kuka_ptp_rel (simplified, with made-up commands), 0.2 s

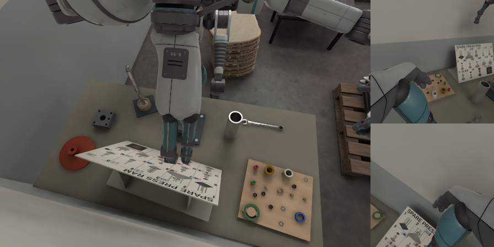R joints 149 19 -77 78 -105 95 -122, 831 43 444, 0 0 -100, 100 0 0, 119, tips 21 -14 152, 30 130 154, 6 130 155. L joints 65 74 5 95 109 -88 13, 636 514 273, -14 -54 -83, -97 23 1, 119, tips 21 13 152, 30 -130 154, 6 -130 154. Torso joints 285. Base. Camera 999 88 789, -42 -13 -90, -16 98 -6

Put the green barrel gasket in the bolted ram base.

L: PTP_REL {A1 5.62, A2 -2.90, A3 -7.31, A4 -4.26, A5 3.37, A6 1.32, A7 -2.29}
